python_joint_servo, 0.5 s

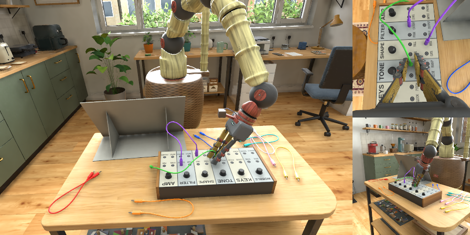R joints -24 40 28 73 -32 56 -43, 634 138 88, -1 -49 -87, -100 1 0, 18. Torso joints 246. Base. Camera 1210 -8 576, -88 1 -48, 3 100 -4
arm.servo_j([-0.424, 0.700, 0.497, 1.268, -0.565, 0.985, -0.749])
arm.gripper.move(0.018)
torso.move(0.246)
base.move(0.000, 0.000, 0.000)

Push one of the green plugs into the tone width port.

arm.servo_j([-0.412, 0.683, 0.491, 1.277, -0.530, 0.969, -0.788])
